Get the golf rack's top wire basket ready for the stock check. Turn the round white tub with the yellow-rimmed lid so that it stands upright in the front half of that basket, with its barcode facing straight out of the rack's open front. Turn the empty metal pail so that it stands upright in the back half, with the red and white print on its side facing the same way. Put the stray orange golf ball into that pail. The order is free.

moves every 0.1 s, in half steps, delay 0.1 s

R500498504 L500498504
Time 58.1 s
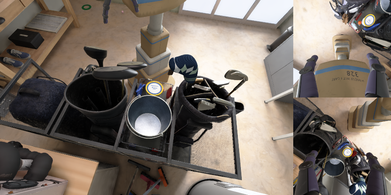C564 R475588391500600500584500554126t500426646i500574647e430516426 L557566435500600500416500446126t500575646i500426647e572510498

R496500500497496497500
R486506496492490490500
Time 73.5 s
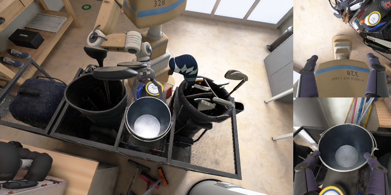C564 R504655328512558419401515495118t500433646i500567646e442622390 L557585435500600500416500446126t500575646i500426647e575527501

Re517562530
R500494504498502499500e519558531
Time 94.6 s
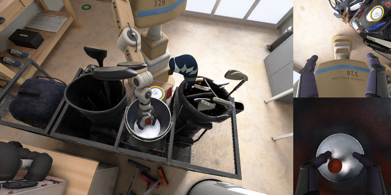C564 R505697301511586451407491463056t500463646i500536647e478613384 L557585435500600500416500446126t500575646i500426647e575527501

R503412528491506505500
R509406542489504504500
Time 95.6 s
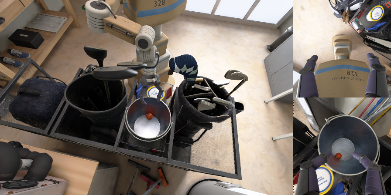C564 R509655325510580441407486466056t500463646i500536647e453583382 L557585435500600500416500446126t500575646i500426647e575527501

R507476528
hold
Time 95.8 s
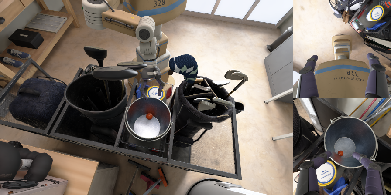C564 R510650330512581442408487464056t500463646i500536647e452580382 L557585435500600500416500446126t500575646i500426647e575527501

R502496505
R503496503
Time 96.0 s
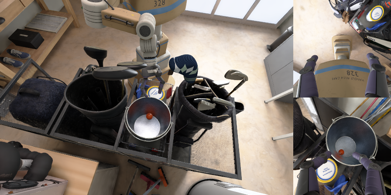C564 R510649331512581443408488463056t500463646i500536647e452580383 L557585435500600500416500446126t500575646i500426647e575527501

hold
hold
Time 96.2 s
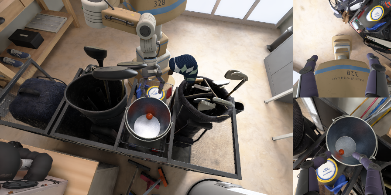C564 R510649331512582443408488463056t500463646i500536647e452579383 L557585435500600500416500446126t500575646i500426647e575527501

hold
hold
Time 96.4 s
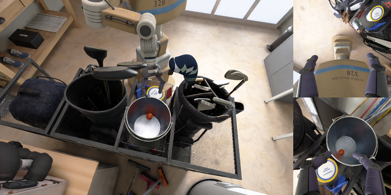C564 R510649331512582443408488463056t500463646i500536647e453579382 L557585435500600500416500446126t500575646i500426647e575527501

hold
hold
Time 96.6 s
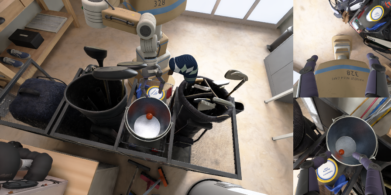C564 R510649331512582443408488463056t500463646i500536647e453579382 L557585435500600500416500446126t500575646i500426647e575527501

hold
hold
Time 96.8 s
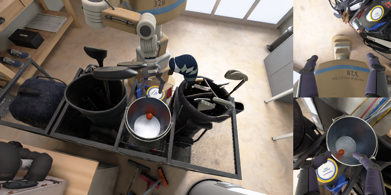C564 R510649331512582443408488463056t500463646i500536647e453579382 L557585435500600500416500446126t500575646i500426647e575527501

hold
hold
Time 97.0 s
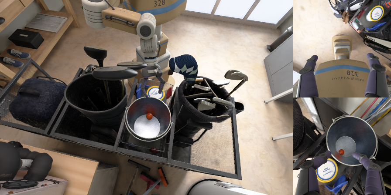C564 R510649331512582443408488463056t500463646i500536647e453579382 L557585435500600500416500446126t500575646i500426647e575527501

done
